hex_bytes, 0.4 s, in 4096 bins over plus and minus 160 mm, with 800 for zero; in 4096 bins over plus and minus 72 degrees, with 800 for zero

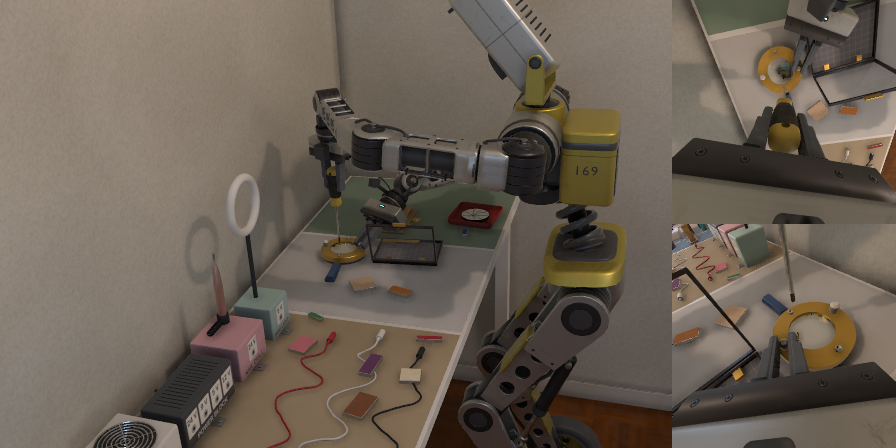R -3 910 1842, -63 49 -60, -70 -1 72, 13. L -60 735 1818, 0 100 0, 73 0 -68, 32. Base. Camera 949, -3 42 91, 100 8 0

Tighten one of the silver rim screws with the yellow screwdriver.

800800800800800800FFF8E779879B7FF7FC306FFF800800800
